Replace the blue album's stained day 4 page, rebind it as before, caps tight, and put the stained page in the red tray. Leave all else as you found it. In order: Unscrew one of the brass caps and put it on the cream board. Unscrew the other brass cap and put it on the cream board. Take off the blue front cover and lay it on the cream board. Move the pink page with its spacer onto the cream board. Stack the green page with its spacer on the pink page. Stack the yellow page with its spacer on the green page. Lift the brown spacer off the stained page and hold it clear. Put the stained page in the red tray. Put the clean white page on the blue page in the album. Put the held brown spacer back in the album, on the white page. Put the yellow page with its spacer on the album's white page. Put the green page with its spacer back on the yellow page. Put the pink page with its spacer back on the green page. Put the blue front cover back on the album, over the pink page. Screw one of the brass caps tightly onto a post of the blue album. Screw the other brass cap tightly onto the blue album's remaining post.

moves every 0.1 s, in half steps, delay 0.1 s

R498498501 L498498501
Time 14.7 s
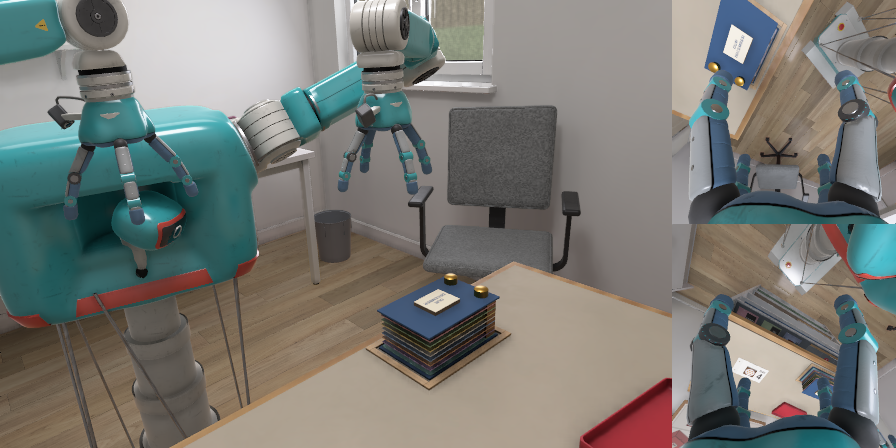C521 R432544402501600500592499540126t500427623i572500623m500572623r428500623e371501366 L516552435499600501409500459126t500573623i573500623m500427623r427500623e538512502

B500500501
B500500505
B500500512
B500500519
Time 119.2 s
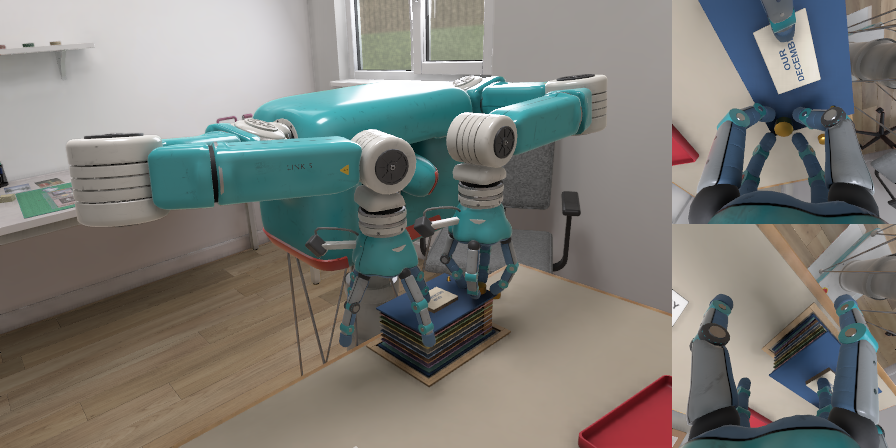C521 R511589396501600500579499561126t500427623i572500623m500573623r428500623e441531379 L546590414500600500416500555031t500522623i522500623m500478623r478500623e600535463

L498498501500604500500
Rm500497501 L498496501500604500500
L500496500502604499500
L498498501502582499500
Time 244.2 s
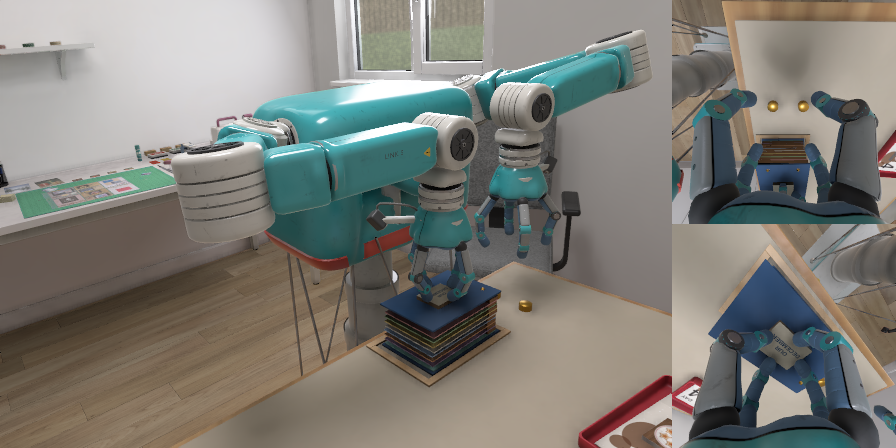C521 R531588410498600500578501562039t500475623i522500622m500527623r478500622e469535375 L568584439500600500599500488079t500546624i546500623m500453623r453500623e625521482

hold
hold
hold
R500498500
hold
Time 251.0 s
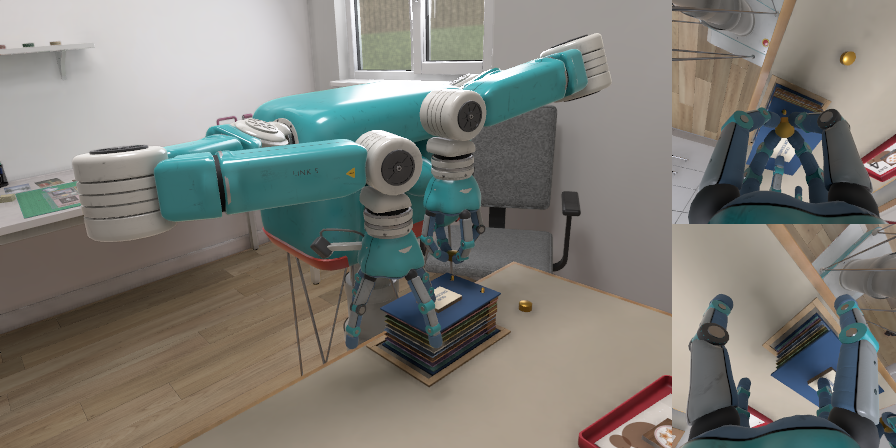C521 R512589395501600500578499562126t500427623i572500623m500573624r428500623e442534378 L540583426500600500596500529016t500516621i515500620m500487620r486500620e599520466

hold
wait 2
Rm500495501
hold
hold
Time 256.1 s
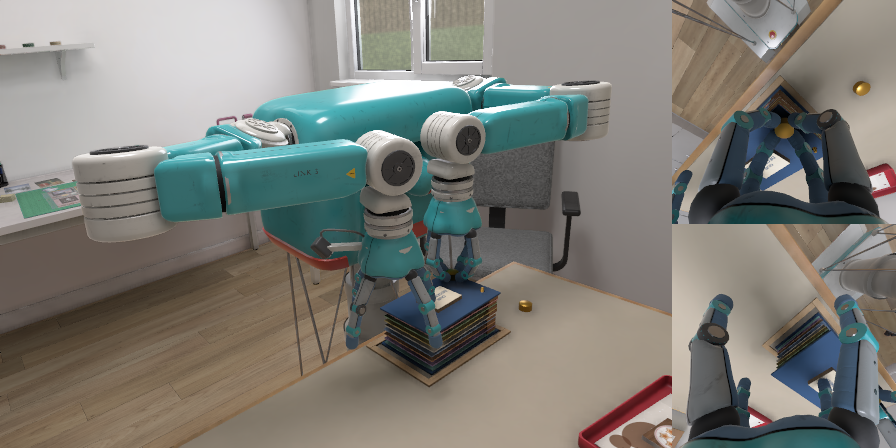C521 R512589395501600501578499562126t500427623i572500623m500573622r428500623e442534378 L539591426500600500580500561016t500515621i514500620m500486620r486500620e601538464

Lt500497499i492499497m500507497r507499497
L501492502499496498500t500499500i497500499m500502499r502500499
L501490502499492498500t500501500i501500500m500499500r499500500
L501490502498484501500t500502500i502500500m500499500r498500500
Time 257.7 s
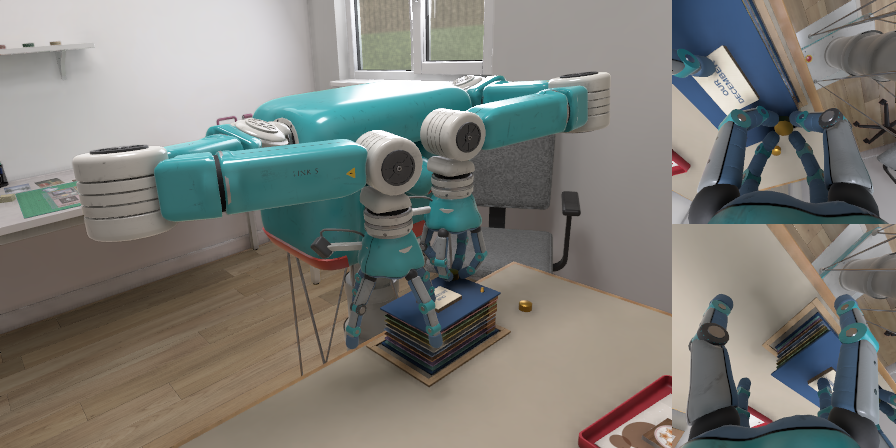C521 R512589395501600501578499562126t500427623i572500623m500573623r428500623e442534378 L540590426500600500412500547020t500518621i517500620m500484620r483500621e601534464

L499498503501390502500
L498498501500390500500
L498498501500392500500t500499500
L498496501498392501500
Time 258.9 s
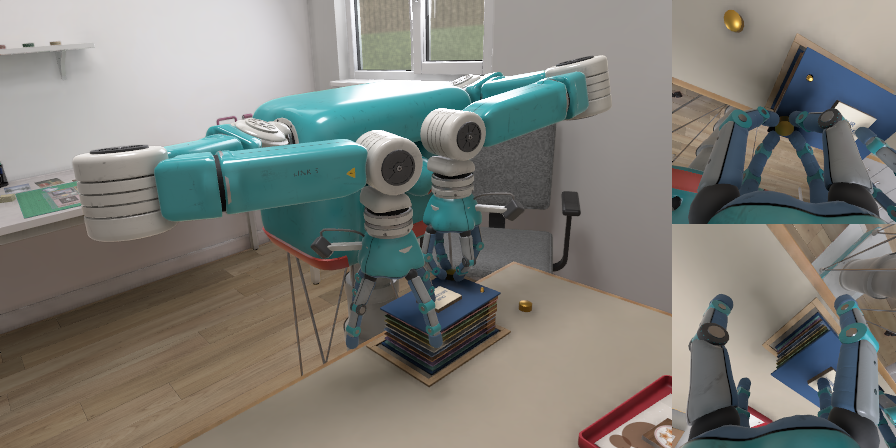C521 R512589395501600501578499562126t500427623i572500623m500573623r428500623e442534378 L540590427500600500540500408020t500517621i516500620m500484620r483500621e601528465

L500498500500390500500m500500501
L500496500498390501500
L498498501499392503500
L498498501499390503500e498492501
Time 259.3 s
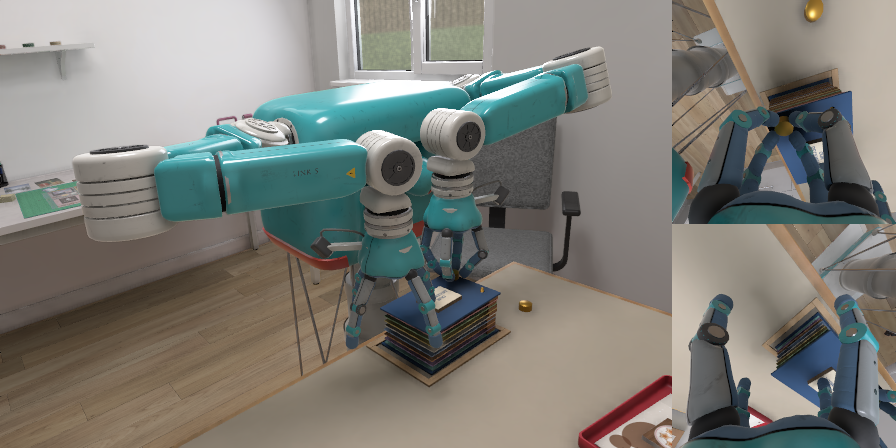C521 R512589395501600501578499562126t500427623i572500623m500573623r428500623e442534378 L540589427500600500595500467020t500517621i516500620m500483621r483500621e600525465

L500498500500398500500
L500498500500438500500m500501499
L498498501500478500500
hold
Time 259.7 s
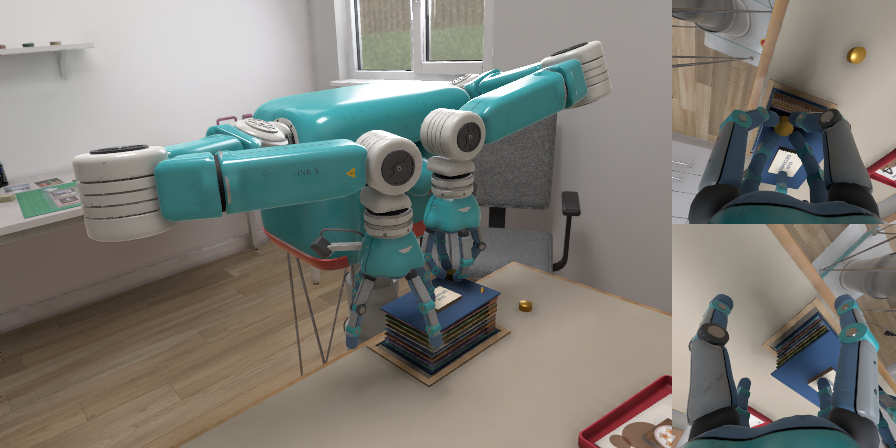C521 R512589395501600501578499562126t500427623i572500623m500573623r428500623e442534378 L540590427500600500597500526020t500517621i516500620m500484621r483500621e599523465

hold
L500498500500504500500t500500502i502500503m500495502r500500502
L502500499500508500500t500499502i501500503r501500502
L502500499500510500500i500500502m500495502
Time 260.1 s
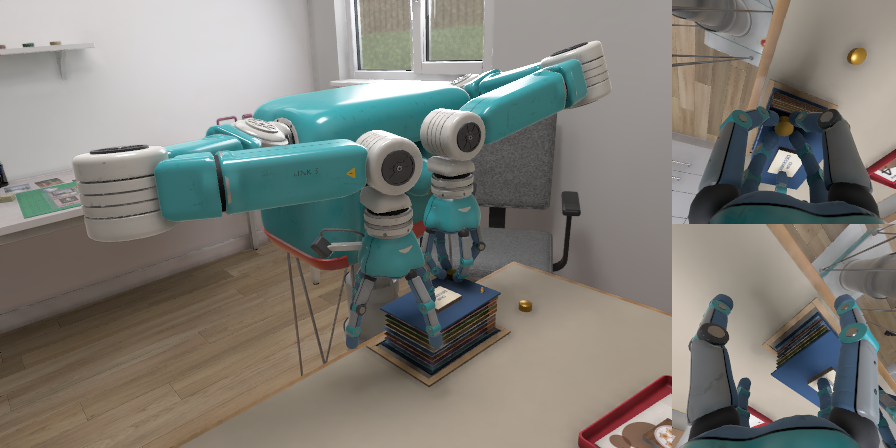C521 R512589395501600501578499562126t500427623i572500623m500573623r428500623e442534378 L540590427500600500597500524022t500517622i517500622m500482621r482500622e599523465

L501498502500512500500t500497500i496500500r503500500
L499498503500522500500t500496498i493500497m500506498r506500497
L498498501500536500500t500491495i486500493m500515494r514500493
L498498501500564500500t500488493i481500489m500520490r519500489
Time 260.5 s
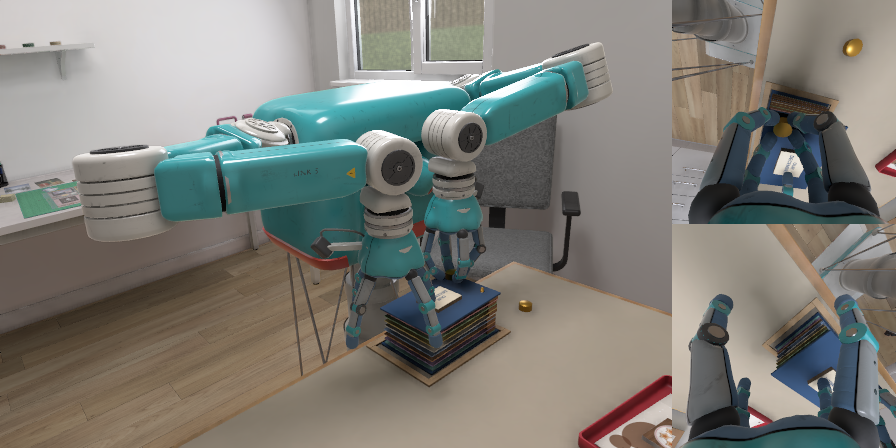C521 R512589395501600501578499562126t500427623i572500623m500573623r428500623e442534378 L540590427500600500599500510019t500514622i515500623m500481622r485500622e600524465

L498498501500592500500m500516492r518500490
L498496501501604497500t500490495m500515493
L498496501501608497500i484500491
Rm500495503 L499496503500606500500
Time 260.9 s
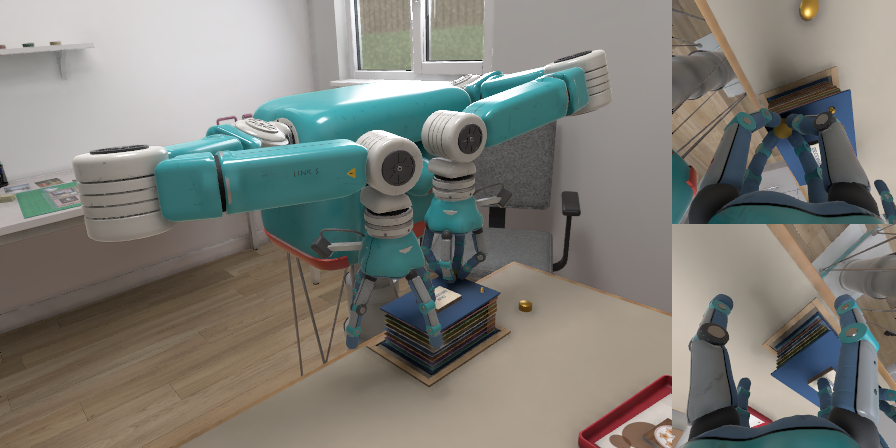C521 R512589395501600501578499562126t500427623i572500623m500573623r428500623e442534378 L540590426500600500584500445015t500512621i514500622m500483621r486500622e600526465

L501496502500606500500
L501496502501608497500
Rm500494502 L500496504501608497500
L502496504500606500500
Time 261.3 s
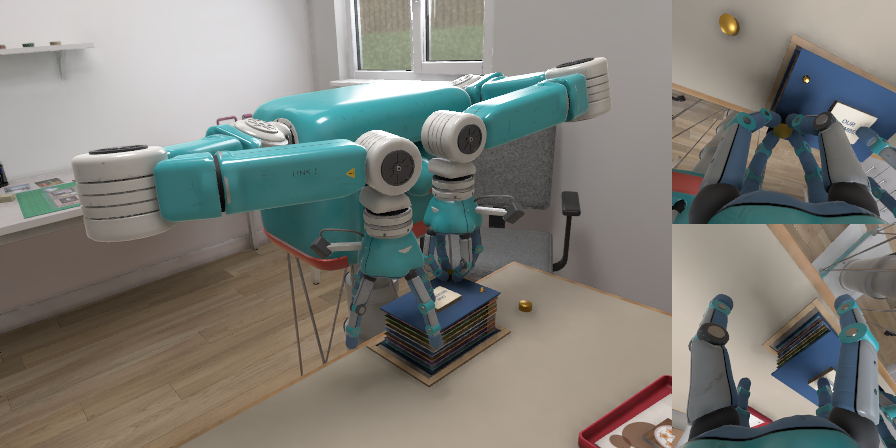C521 R512589395501600501578499562126t500427623i572500623m500573624r428500623e442534378 L540590426500600500517500401015t500512621i514500622m500484621r486500622e601529464

L502496504500606500500
Rm500494502 L504496503501606497500
L504496503501608497500
L504496503499608498500
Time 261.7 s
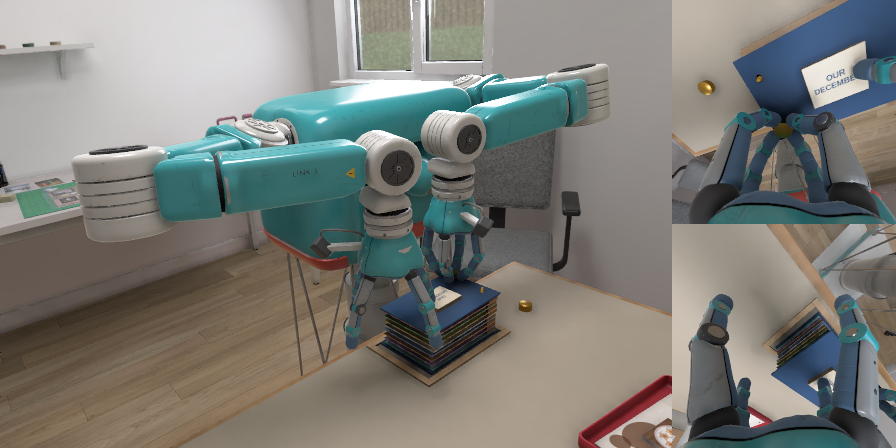C521 R512589395501600501578499562126t500427623i572500623m500573623r428500623e442534378 L539590426500600500441500419015t500513622i514500622m500484621r486500622e601531464

L505496502499608498500
L505496502499606498500
L505496502499606498500
Rm500493502 L504496500501606497500
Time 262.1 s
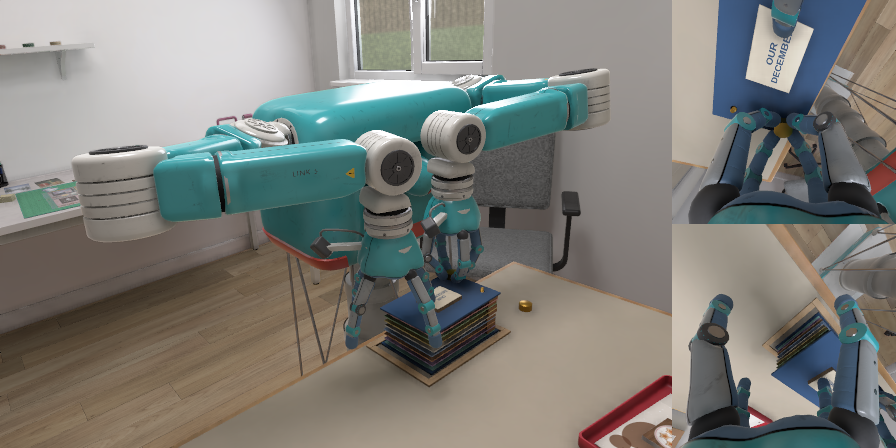C521 R512589395501600501578499562126t500427623i572500623m500573623r428500623e442534378 L539590427499600500400499497015t500513622i514500622m500485621r486500622e601533464

L504496500501608497500
L504496500499606498500i484501491r517501491
Rm500494502 L504496500499606498500i484502491r517501491
L504496500499608498500i484502491r517502491
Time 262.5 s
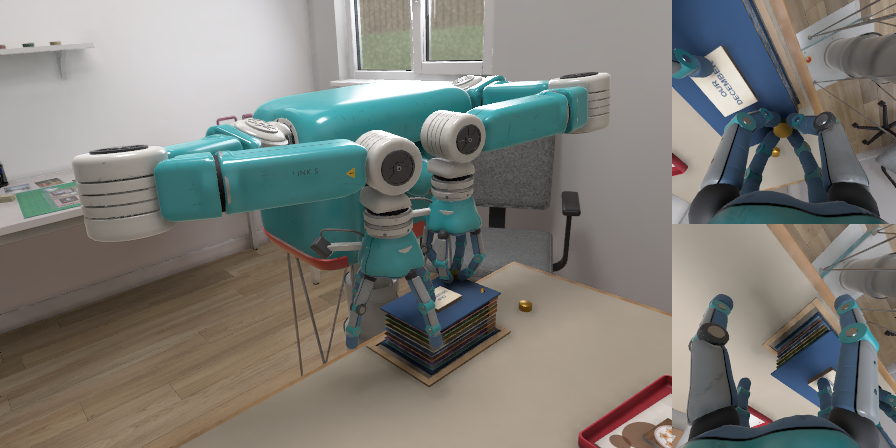C521 R512589395501600501578499562126t500427623i572500623m500573623r428500623e442534378 L539590427500600500422500563015t500513622i514500622m500485621r486500622e601534464

L504496498499608498500i483502491r516502491
L504496498500606500500i483502491r516502491
L502496499502608499500i483502491r516502491e503510501
L502496499499606498500i483502490r516502491
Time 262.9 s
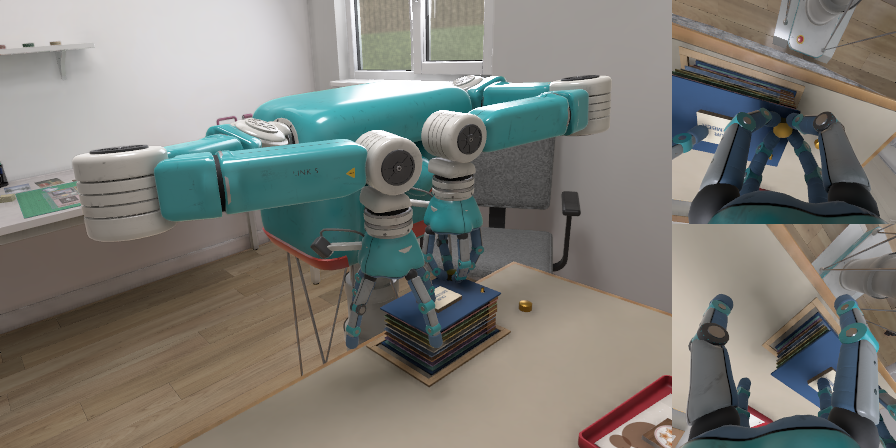C521 R512589395501600501578499562126t500427623i572500623m500573623r428500623e442534378 L540590427499600500493500600015t500513622i514500622m500484621r486500622e602535464

L502496499499606498500i483502490r516502491
L500496500499606498500i483502490r516502491
L500496500502600499500i483502490r516502491
L500496500500562500500i484503491r516503491
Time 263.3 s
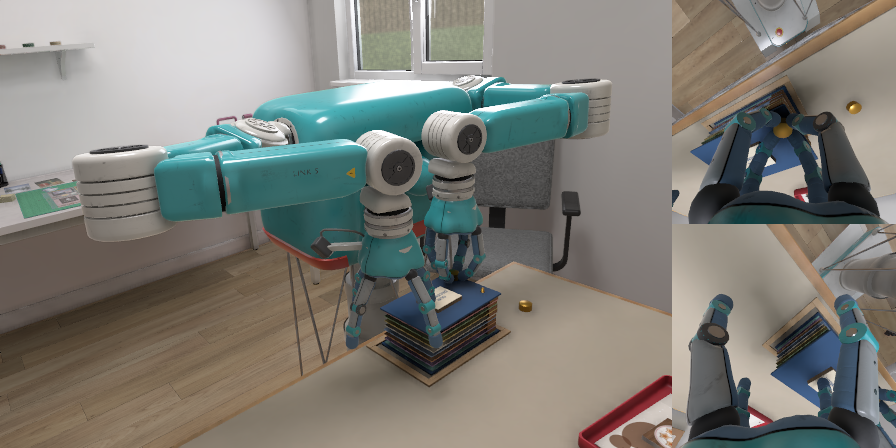C521 R512589395501600501578499562126t500427623i572500623m500572623r428500623e442534378 L540590426500600500566500575015t500513622i514500622m500484622r486500622e602537464

L498496501500522500500i484503491m500515492r516503491
Li484503491r516503491
Li484503491r516503491
Li484503491r516503491
Rm500495502 Li484503491r516503491
L498494501i484503491r516503491
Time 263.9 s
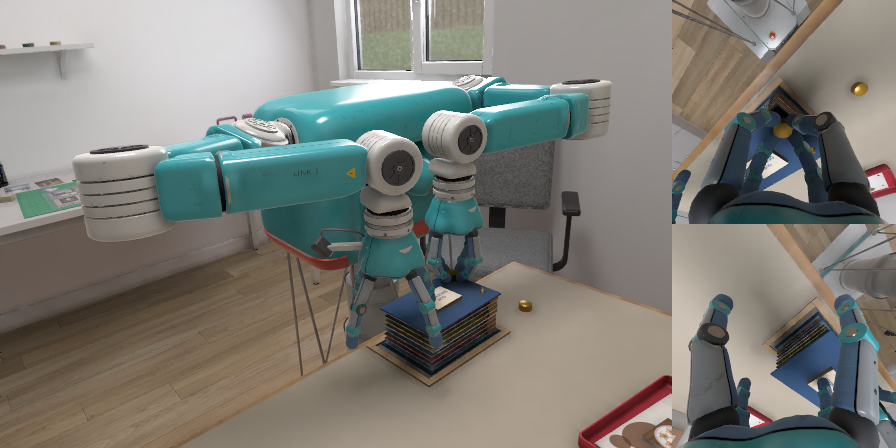C521 R513589395501600501578499562126t500427623i572500623m500572623r428500623e442534378 L540590426500600500579500561015t500513622i514500622m500484622r486500622e601537464

Li484503491r516503491
Li484503491r516503491
Li484503491r516503491
Li484503491r516503491
Li484503491r516503491
L499494503t500495497i491502496m500508496r509502496
L499492503500496500500t500499500i499500500m500501500r501500500
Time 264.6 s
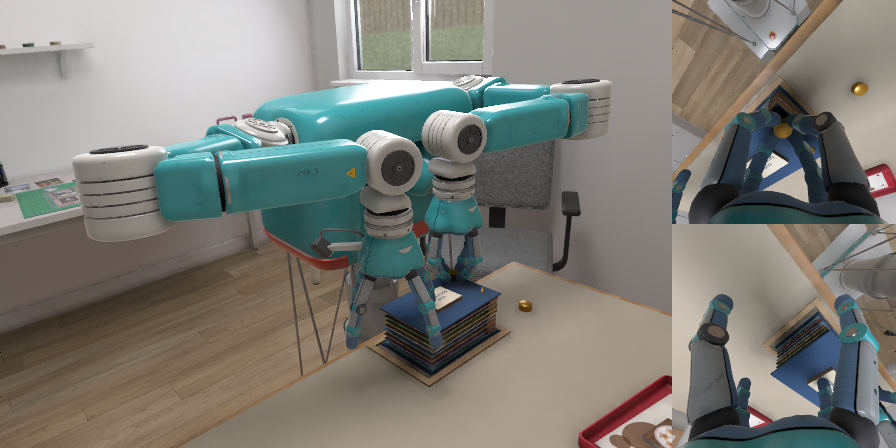C521 R512589395501600501578499562126t500427623i572500623m500572623r428500623e442534378 L540590426500600500579500561015t500513622i514500622m500484622r486500622e601537464

L500492500500488500500t500502500i501500500m500499500r499500500
L500494500500482500500t500503500i503500500m500498500r498500500
L498494501500458500500t500503499i503500499m500497499r497500499
L498496501500422500500t500505500i505500499m500495500r495500499
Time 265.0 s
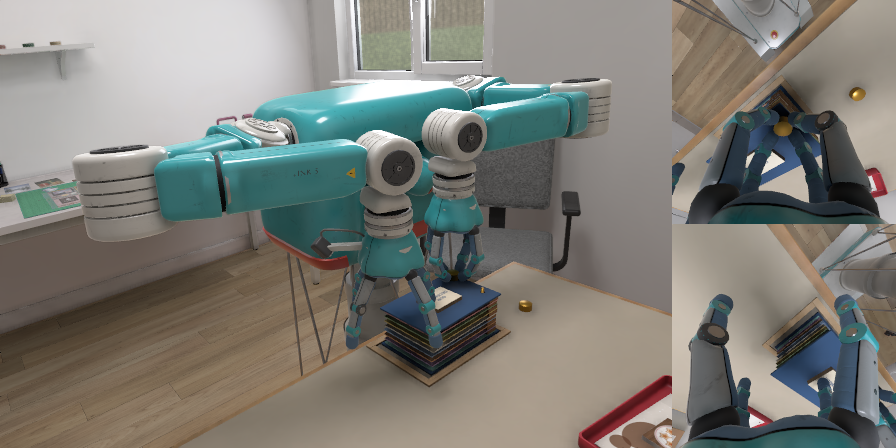C521 R512589395501600501578499562126t500427623i572500623m500573623r428500623e442534378 L540589426500600500571500571020t500516622i517500623m500482622r483500623e601536464

L500498500498400501500t500505501i505500500r495500500
L501500502498394501500t500505501m500498501r496500501
L499498503500392500500i502500501
L498498501501392502500m500500501
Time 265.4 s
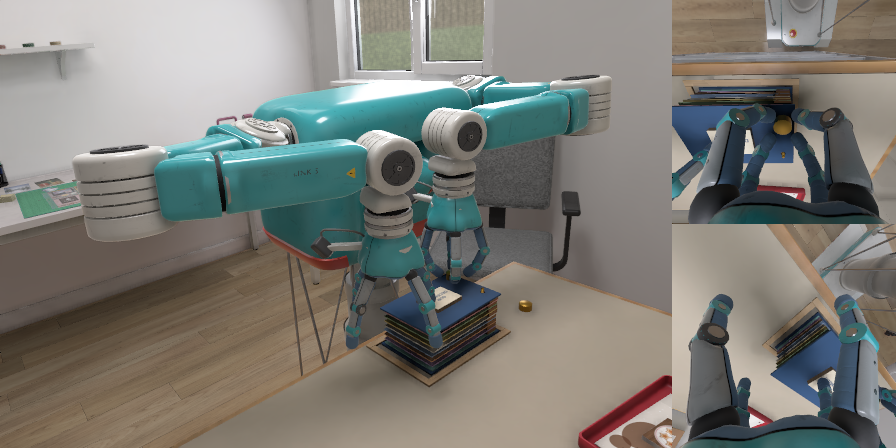C521 R512589395501600501578499562126t500427623i572500623m500572623r428500623e442534378 L540589426500600500504500600030t500521623i521500622m500478622r479500623e602535464

L498498501500390500500
Rm500495502 L500498500500390500500r499500500
L498498501498392501500
L500498500498390501500e503502501
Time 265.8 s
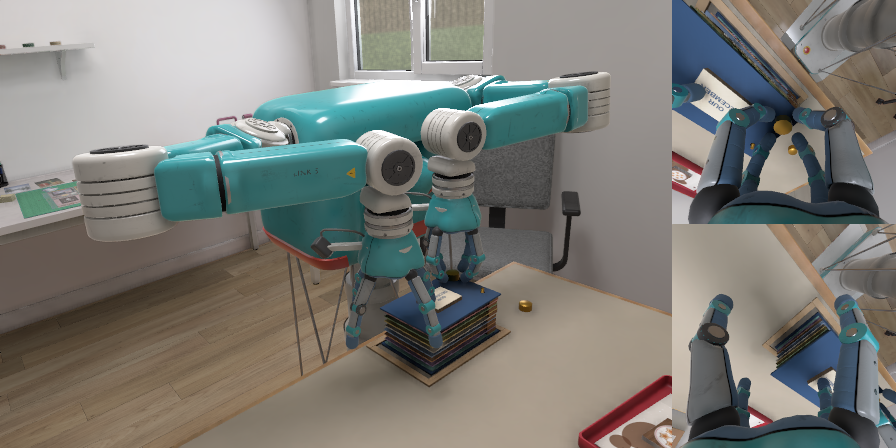C521 R512589395501600501578499562126t500427623i572500623m500573623r428500623e442534378 L540589426500600500429500571031t500522623i522500623m500478623r478500623e601534464

Re506496499 L501496502498392501500
L499496503500392500500
Rm500496502 L498498501500392500500
L498500501499390503500
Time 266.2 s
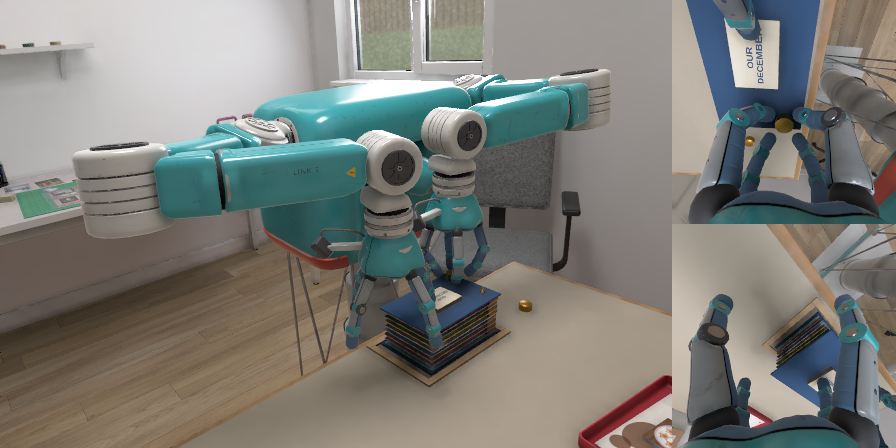C521 R512589395501600500578499562126t500427623i572500623m500572623r428500623e442533378 L540589427500600500400500497031t500522623i522500623m500478623r477500623e601533464

L500498500498392501500
L500496500500392500500
Rm500495502 L498496501500392500500
L498498501498392501500
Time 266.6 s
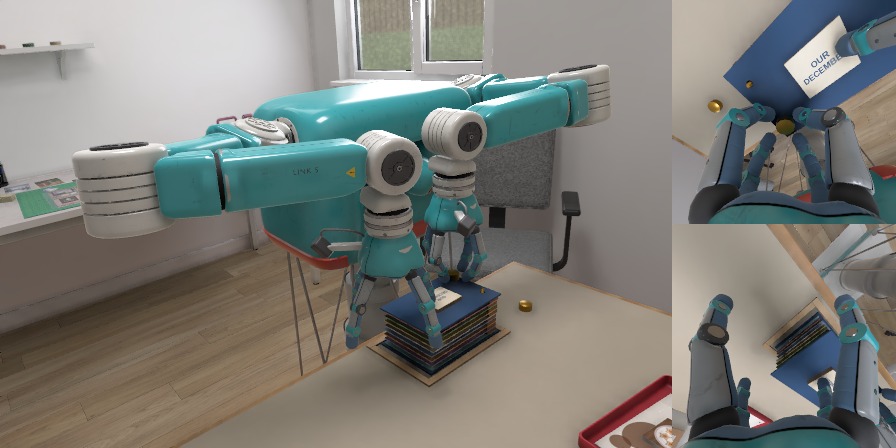C521 R512589395501600501578499562126t500427623i572500623m500573623r428500623e442533378 L540589426500600500435500424031t500522623i522500623m500478623r477500623e601532464

L499498503498392501500
L499498503501392502500
L498498501501390502500
L500496500498390501500
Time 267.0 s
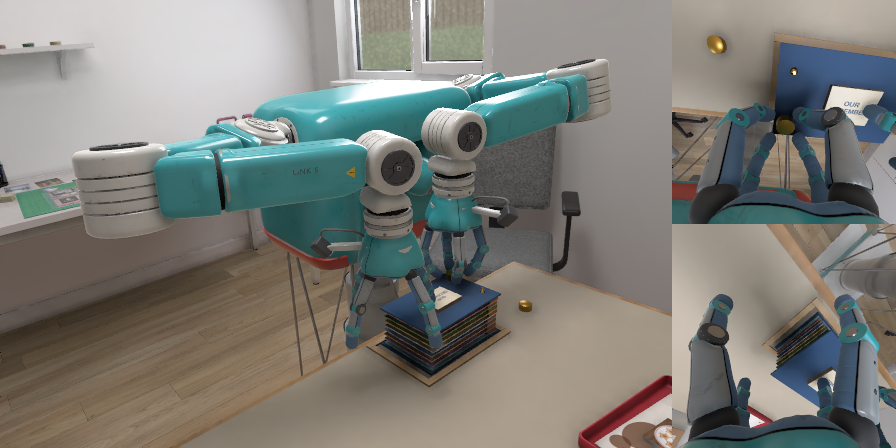C521 R512589395501600501578499562126t500427623i572500623m500573623r428500623e442533378 L540589427500600500511500401031t500522623i522500623m500478623r477500623e601530465

L500496500498392501500
L498498501500392500500
L498498501500390500500
L498498501500392500500
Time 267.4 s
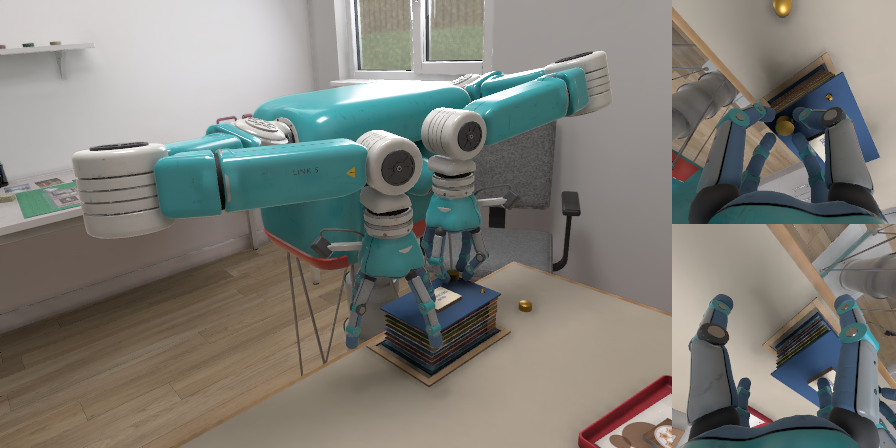C521 R512589395501600501578499562126t500427623i572500623m500573623r428500623e442533378 L540589426500600500580500440031t500522623i522500623m500478623r477500623e600527465

L500498500501392502500
L500498500499392503500
L500496500498416501500
L499498503500460500500
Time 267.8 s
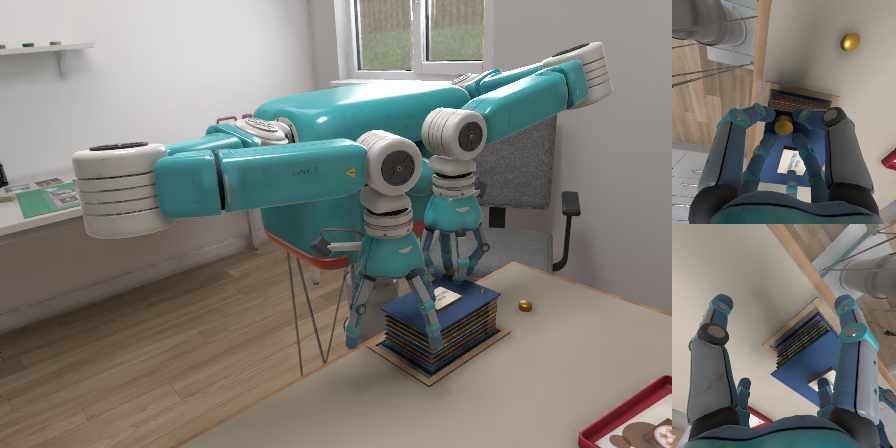C521 R512589395501600501578499562126t500427623i572500623m500573623r428500623e442533378 L540589426500600500599500516031t500522623i522500623m500478623r477500623e600524465

L498498501
hold
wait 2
Rm500495501
hold
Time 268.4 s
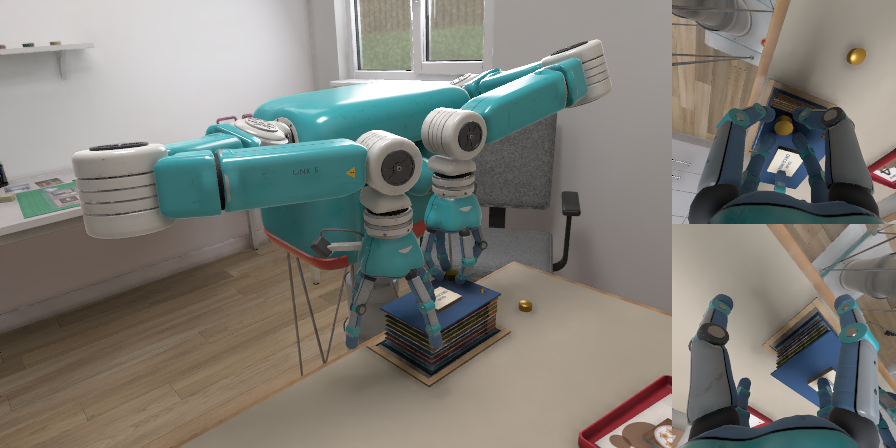C521 R512589395501600501578499562126t500427623i572500623m500573623r428500623e442533378 L540589426500600500597500526031t500522623i522500623m500478623r477500623e599523465

L501500502
hold
Rm500496502
hold
Lt500497500i496500500m500504500r504500500
L498498501500502500500t500496500i495500500m500505500
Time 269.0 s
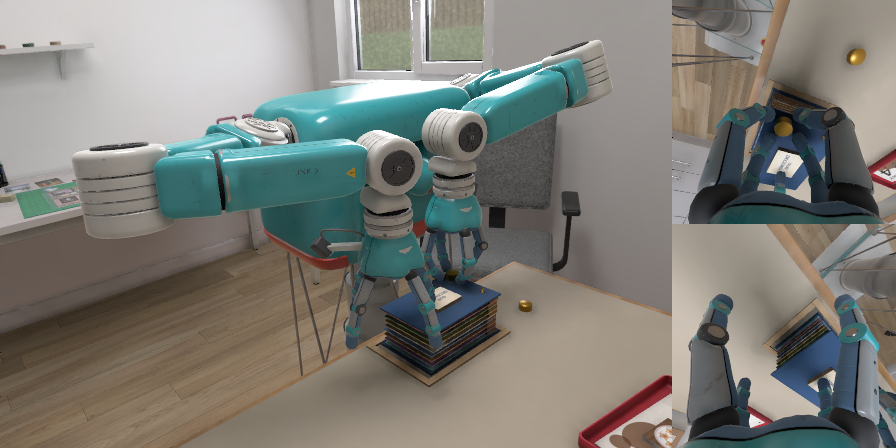C521 R512589395501600501578499562126t500427623i572500623m500573623r428500623e442533378 L540590426500600500597500526031t500522623i522500623m500478623r477500623e600523465

L498500501500506500500t500496500i495500500m500505500r505500500
L498500501500508500500t500496500i495500500m500505500r505500500
L498498501500512500500t500496500i496500500m500504500r505500500
L498498501500522500500t500499500i498500499m500503499r502500499
